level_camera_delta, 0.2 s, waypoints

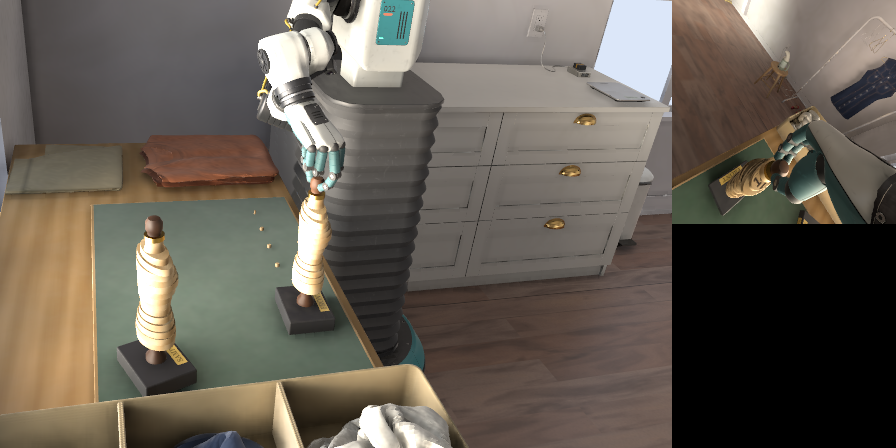R 29 517 1116, 0 100 1, 72 0 -70, 18, tips 15 27 124, 24 58 125, 6 61 126, -9 41 63, -21 39 56. Base. Camera 822, 5 47 88, 99 -11 0

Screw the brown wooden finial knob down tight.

R500500500500543500485t502520494i498489496m500488495r499500497l501501498 B500500500
